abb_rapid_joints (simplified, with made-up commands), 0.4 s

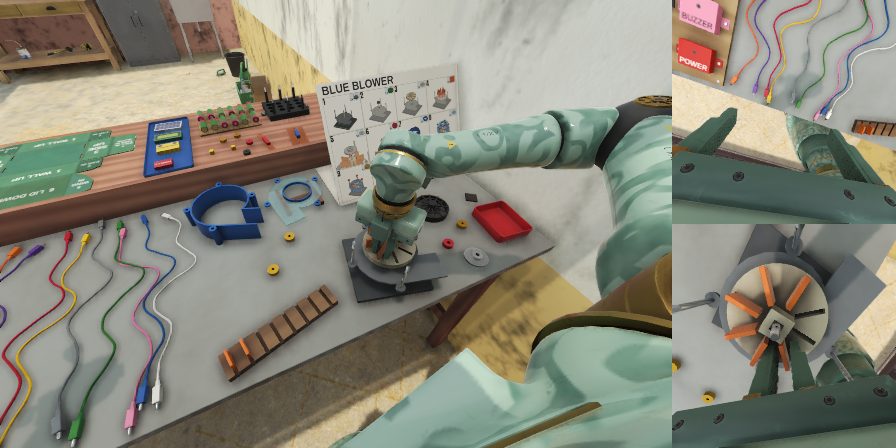R joints 96 69 -100 129 -128 97 95, 376 -288 99, 1 0 -100, -90 -44 0, 16. L joints 110 64 -80 105 154 -139 96, 448 347 292, 0 0 -100, 0 -100 0, 110. Torso joints 307. Base. Head -31 47. Camera 147 -41 522, 58 -35 -73, -51 -86 0
T_ROB_R: MoveAbsJ [96.1,68.9,-100.0,129.2,-128.4,97.4,95.5], v10, fine, tool0;
T_ROB_R: g_MoveTo 15.8;
T_ROB_L: MoveAbsJ [110.1,64.3,-79.8,104.8,154.1,-139.3,96.3], v10, fine, tool0;
T_ROB_L: g_MoveTo 110.0;
Set_torso [307.0];
Set_base [0.0,0.0,0.0];
Set_head [-31.0,47.0];

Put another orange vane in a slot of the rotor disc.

T_ROB_R: MoveAbsJ [97.9,69.2,-99.0,130.0,-127.3,99.7,94.6], v40, fine, tool0;
T_ROB_R: g_MoveTo 16.4;
Set_base [0.0,-0.1,0.0];
Set_head [-30.9,47.1];
